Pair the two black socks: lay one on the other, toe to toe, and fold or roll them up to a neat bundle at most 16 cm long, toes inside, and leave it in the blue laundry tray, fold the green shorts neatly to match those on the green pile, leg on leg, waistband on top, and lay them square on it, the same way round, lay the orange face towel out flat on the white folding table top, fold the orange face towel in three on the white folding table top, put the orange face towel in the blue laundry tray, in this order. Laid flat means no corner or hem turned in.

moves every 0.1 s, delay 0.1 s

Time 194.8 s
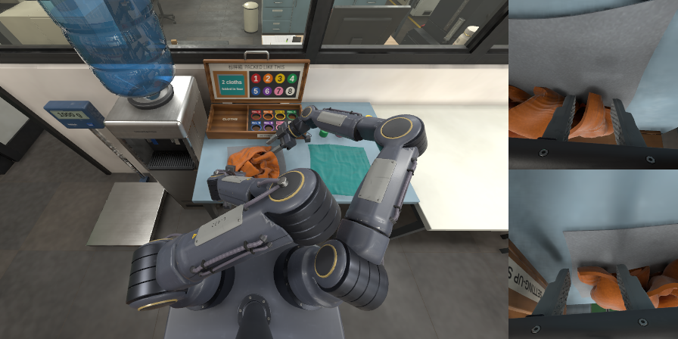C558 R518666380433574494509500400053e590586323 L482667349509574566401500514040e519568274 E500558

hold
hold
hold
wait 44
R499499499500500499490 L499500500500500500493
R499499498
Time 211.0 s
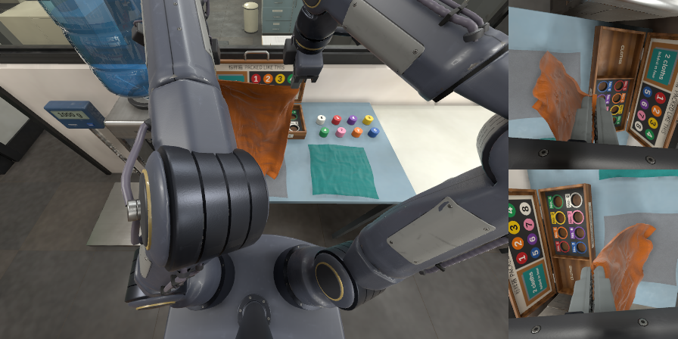C558 R528574360500593537500537407002e573535276 L472574360500593538499462593003e490539264 E500558

R500494499e501495500 L499494498e499494500
R500486499e501487500 L499486499e499487501
R500479499e500481500 L499479499e500481501
R500474499e499479501 L499474499e499479502
R500475499e500479501 L499475499e499479501
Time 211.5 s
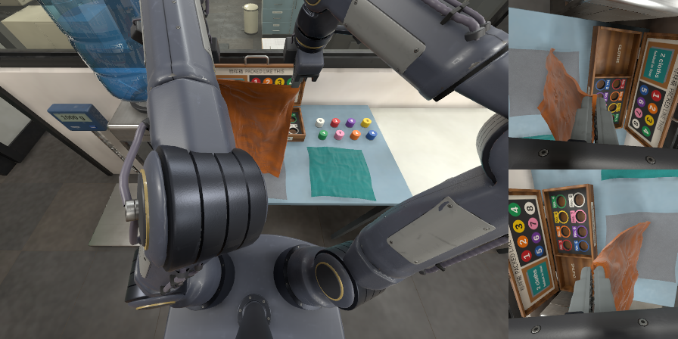C558 R528572360499593537500537407002e573535276 L472572360500593537499463593003e490539264 E500558

R500476499e500479500 L499476499e499479501
R500478499e500479500 L499478499e500479501
R499480499e500479500 L499480499e500480500
R500480499e501479500 L499480499e500480500
R500478499e501479500 L499478499e500479501
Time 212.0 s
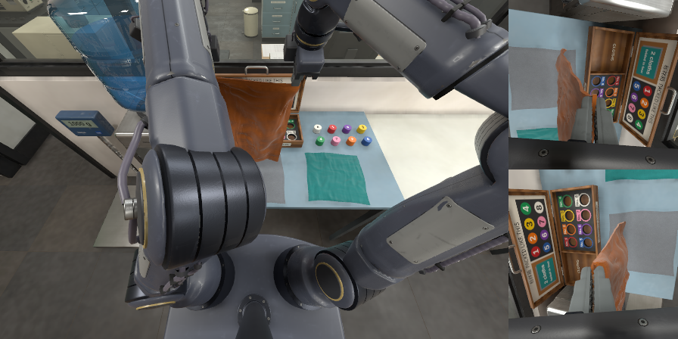C558 R528572360499593537500537407002e573535276 L472572360500593537499463593003e489539265 E500558

R500477499e500478500 L499477499e500479501
R500479499e500478499 L499479498e500479500
R500485498e501480499 L499485498e501480499
R500492498e502486499 L499491499e501487499
hold
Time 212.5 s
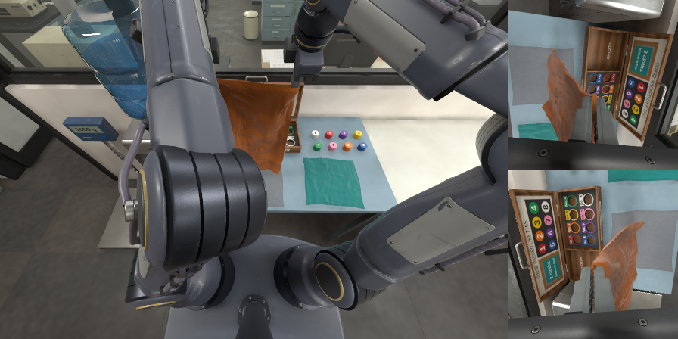C558 R528574360499593537501537407002e573535276 L472574360500593538499462593003e490539264 E500558

hold
hold
hold
hold
hold
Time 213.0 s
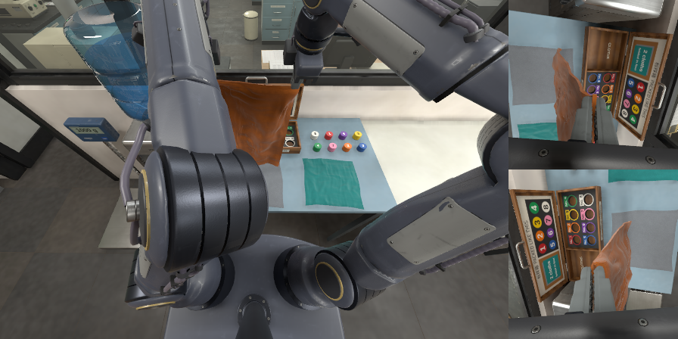C558 R528574360499593537500537407002e573535276 L472574360500593537499463593003e490539264 E500558

hold
hold
hold
hold
B499497500
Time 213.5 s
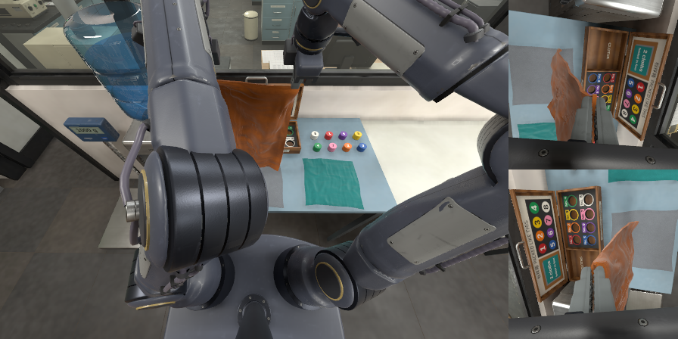C558 R528574360499593537500537407002e573535276 L472574360500593538499462593003e490539264 E500558

B498491500
B497483500
R503499499501500500500 B495474500
R503499499 B493465500
L502499498 B491457500
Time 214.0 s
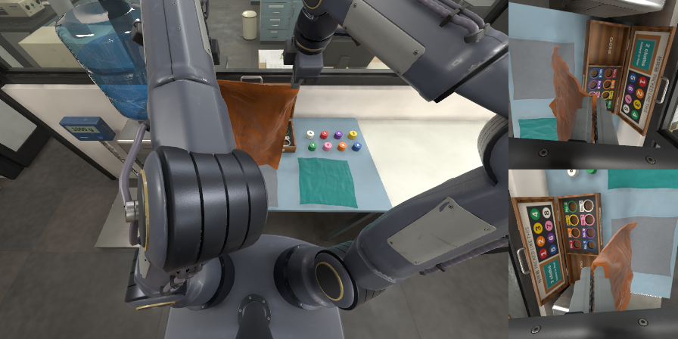C558 R529574360500593537501537407002e574535275 L472574360500593537499463593003e491539264 E500558

B490450500
B489445500
B489441501
B488437501
B486433500
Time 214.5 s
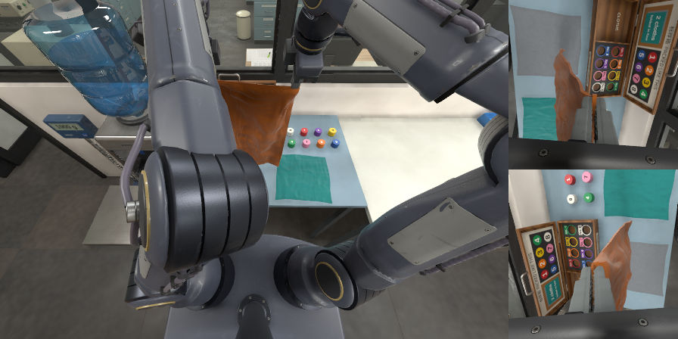C558 R529574360500593537501537407002e574535275 L473574360500593537499463593003e491539264 E500558

B486432500
B486430500
B486430500
B487433500
B488436500
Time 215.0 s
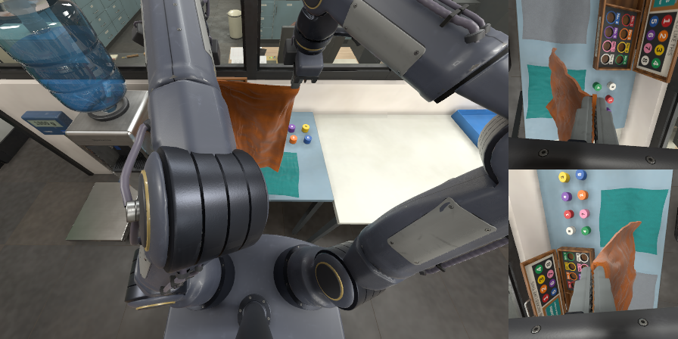C558 R528574360499593538500538407002e570535276 L472574360500593538499462593003e486539265 E500558

B488441500
B489445500
B490452500
B492460500
B494467500
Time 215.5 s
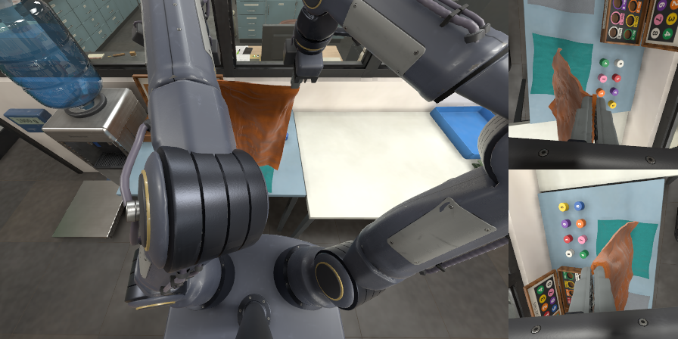C558 R528574360499593537501537407002e571535276 L472574360500593538499462593003e487539265 E500558

B495475501
B497483500
hold
B500496500
B500491500
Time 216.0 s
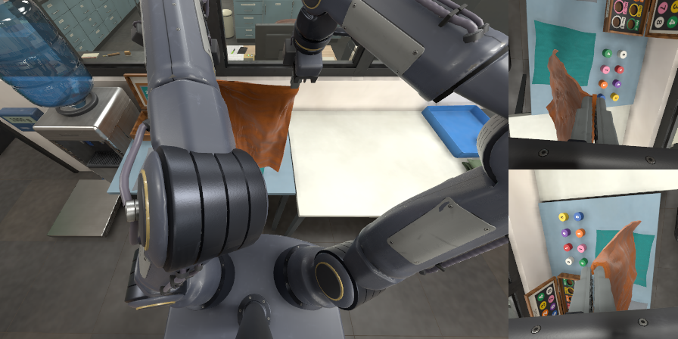C558 R528574360499593537501537407002e573535276 L472574360500593537499463593003e490539264 E500558

B500482500
B500473500
B500465500
B500459500
B500453500
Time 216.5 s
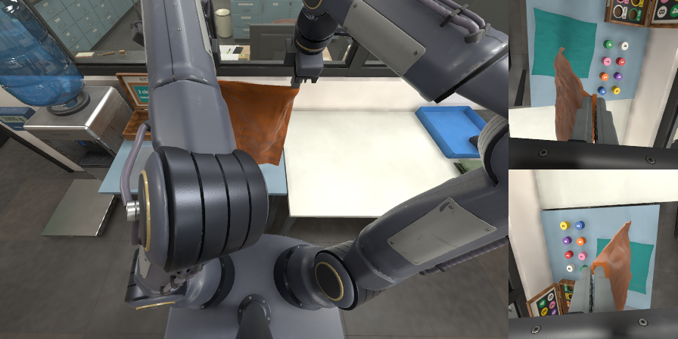C558 R529574360500593537501537407002e574535276 L473574360500593537499463593003e490539264 E500558

B500447500
B500441499
B500437499
B500434499
B500430500
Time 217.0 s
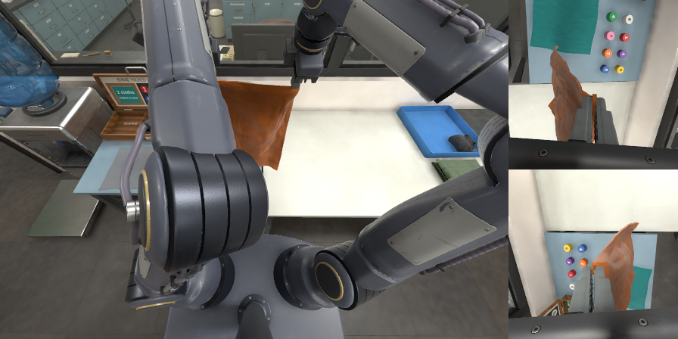C558 R528574360499593537501537407002e570535276 L472574360500593537499463593003e486539264 E500558

B500430500
B500428500
B500428499
B501430499
B501434499
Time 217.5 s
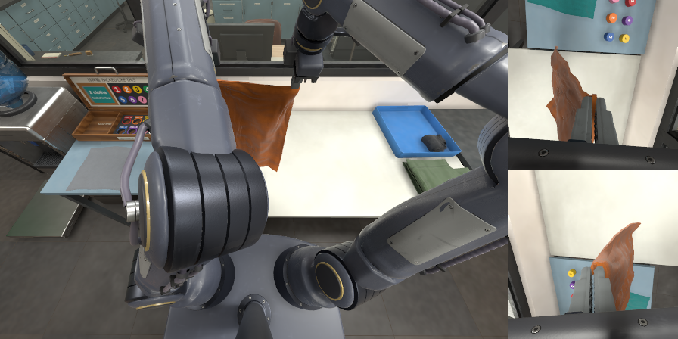C558 R528574360499593538500538407002e569535276 L472574360500593538499462593003e486539264 E500558

B500435500
B500439500
B500445500
B500450499
B500458499
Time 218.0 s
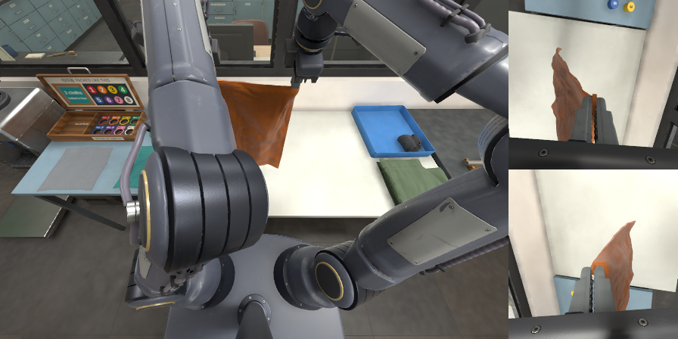C558 R528574360499593537501537407002e573535276 L472574360500593537499463593003e489539264 E500558

B500465500
B500471500
B500479500
B500487500
B500494500
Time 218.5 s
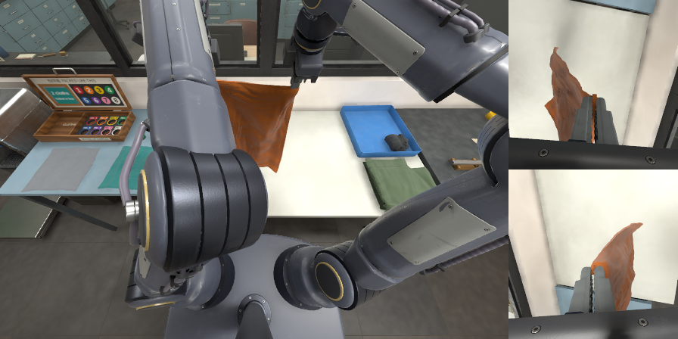C558 R528574360499593537501537407002e573535276 L472574360500593537499463593003e489539264 E500558

B501493500
B503484500
B506472500
B508462500
B509453500
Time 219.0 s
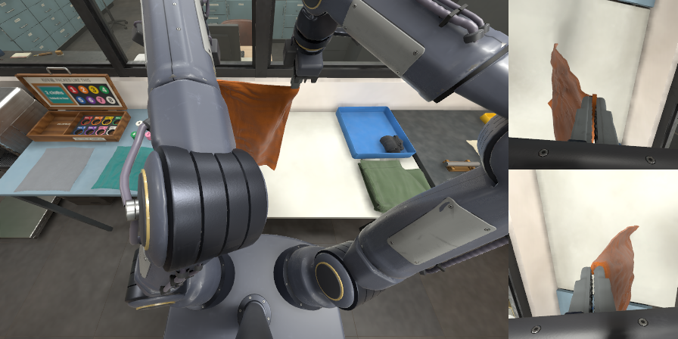C558 R529574360500593537501537407002e574535276 L473574360500593538499462593003e491539264 E500558

B510446501
B511441501
B512437500
B513434500
B513436500
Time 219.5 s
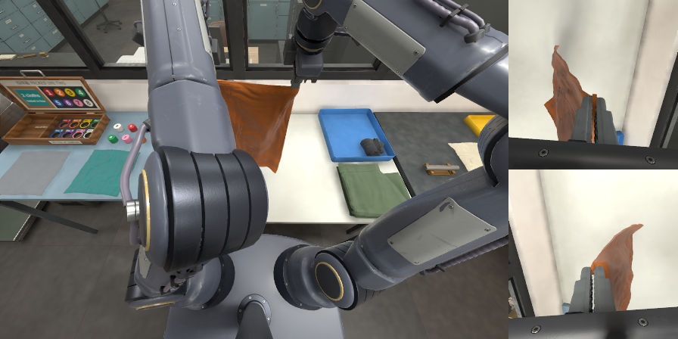C558 R528574360499593537501537407002e570535275 L472574360500593537499463593003e486539263 E500558

B512438500
B511441500
B510447501
B508456501
B507465500
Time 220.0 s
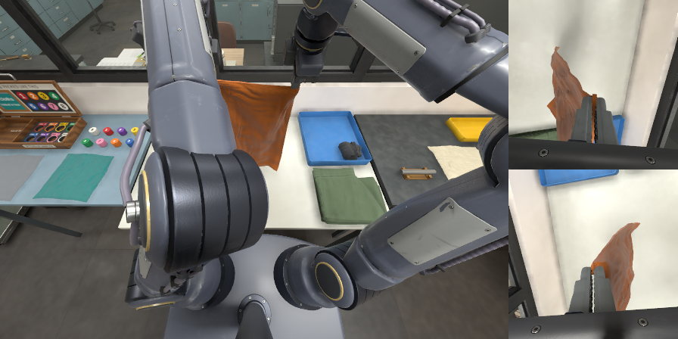C558 R528574360499593537500537407002e573535275 L472574360500593537499463593003e489539264 E500558

B505475500
B503486500
hold
hold
hold
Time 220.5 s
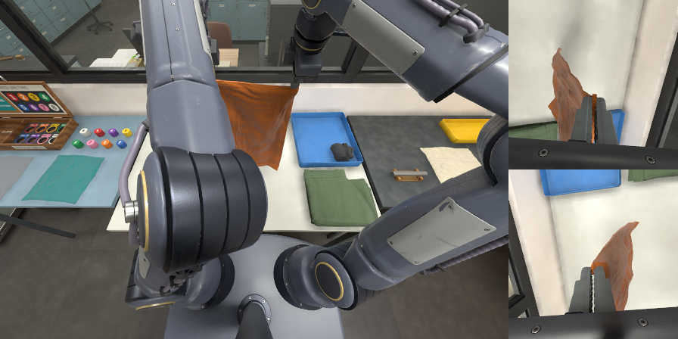C558 R528573360500593537501537407002e574535276 L472574360500593538499462593003e490539264 E500558

hold
hold
hold
hold
hold
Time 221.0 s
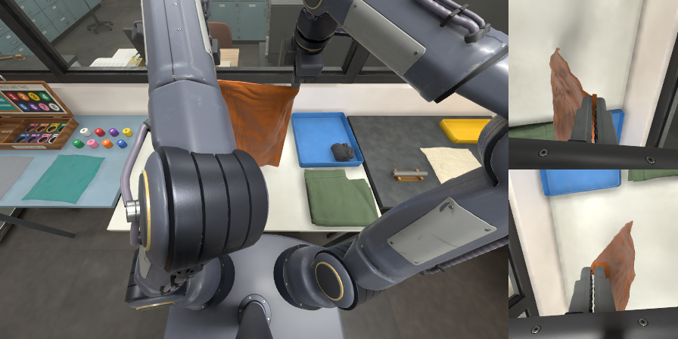C558 R528574360499593537501537407002e573535276 L472574360500593537499463593003e490539264 E500558

hold
hold
hold
hold
hold
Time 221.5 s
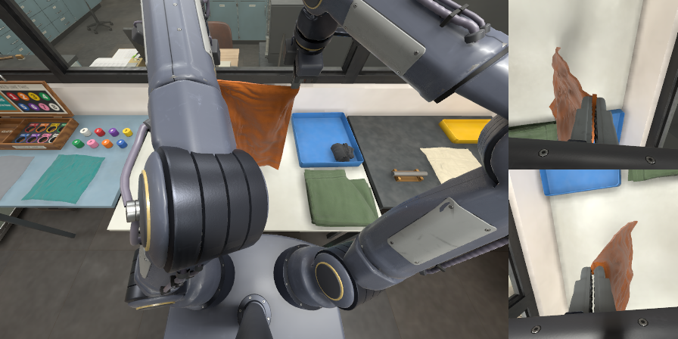C558 R528574360499593537501537407002e573535276 L472574360500593537499463593003e490539264 E500558

hold
hold
hold
hold
hold
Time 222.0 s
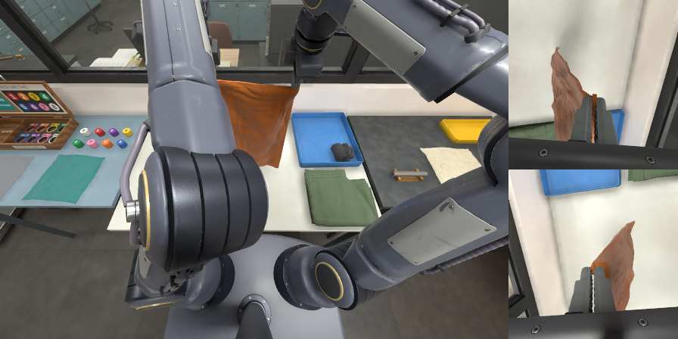C558 R528574360499593537501537407002e573535276 L472574360500593537499463593003e490539264 E500558

hold
R500501499 L500501499
R500507499e500508501 L500507499e500508501
R500515499e500517501 L499515499e500517501
R499522499e500522500 L499522499e500522500
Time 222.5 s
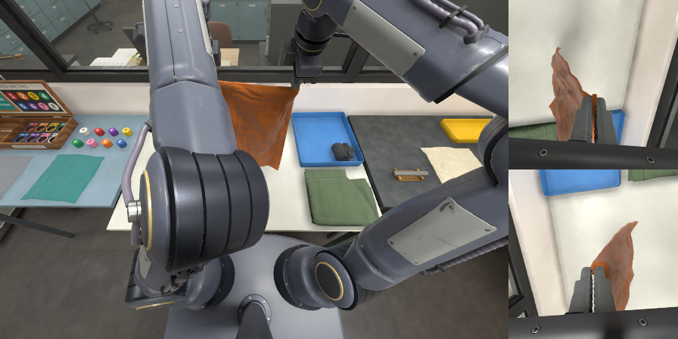C558 R528574360499593537501537407002e574535276 L473574360500593537499463593003e490539264 E500558

R499526499e500521499 L499525499e501522499
R500524498e500521499 L499524498e501522500
R500519498e500521500 L499520498e500521500
R500519498e500521501 L499520498e499521501
R500517499e500521502 L499516499e498520502
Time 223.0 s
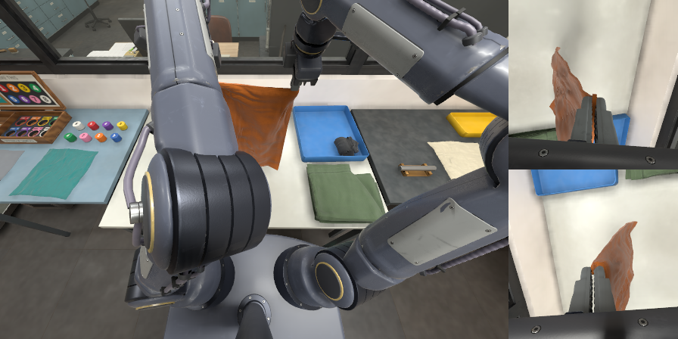C558 R528575360499593538501538407002e574535275 L473575360500593537499463593003e490540264 E500558

R500508499e499515502 L499508499e498514502
hold
hold
hold
hold
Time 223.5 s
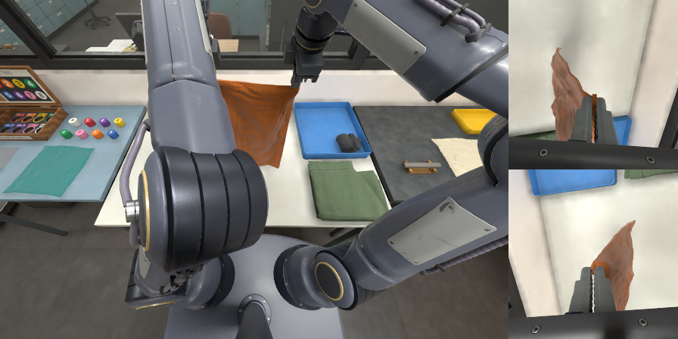C558 R528573360499593537501537407002e573535276 L472574360500593537499463593003e490539264 E500558

R500500499
hold
hold
hold
R499500501 L499499501
